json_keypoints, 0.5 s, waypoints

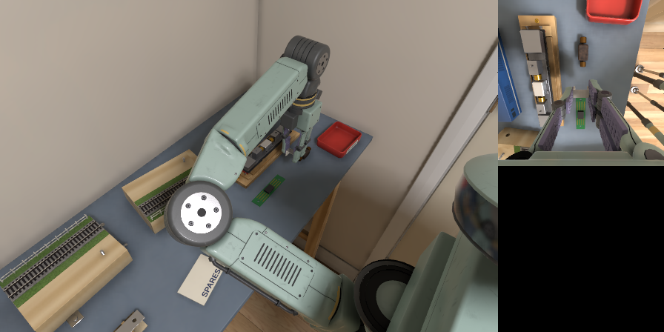R 559 -246 72, 0 0 -100, -100 0 0, 25. Base. Camera 298 276 636, 41 -54 -74, -79 -61 1
{"arm": {"points": [559.0, -245.6, 192.2, 581.6, -246.0, 72.2, 536.2, -245.8, 72.2]}, "base": [0.0, 0.0, 0.000]}

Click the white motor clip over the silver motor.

{"arm": {"points": [630.6, -245.4, 212.8, 649.0, -245.7, 92.8, 611.9, -245.8, 92.9]}, "base": [0.1, -0.7, 0.000]}
